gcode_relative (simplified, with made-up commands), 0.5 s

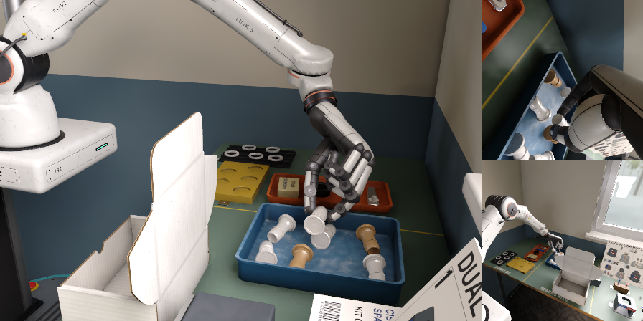R 758 -28 78, -23 -60 -77, 97 -16 -17, 7, tips 21 45 176, 22 85 178, 9 62 97, -14 57 87, -30 57 78. Base. Camera 866 -813 478, -30 88 -36, 95 33 0

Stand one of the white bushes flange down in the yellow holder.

G91 G1 X-69.5 Y76.5 Z22.2 A21.8 B13.6 C8.7 S0.0
M100 (middle) 0.2 0.4 -5.2
M100 (ring) 0.3 1.2 -5.0
M100 (little) -1.1 1.9 -4.8
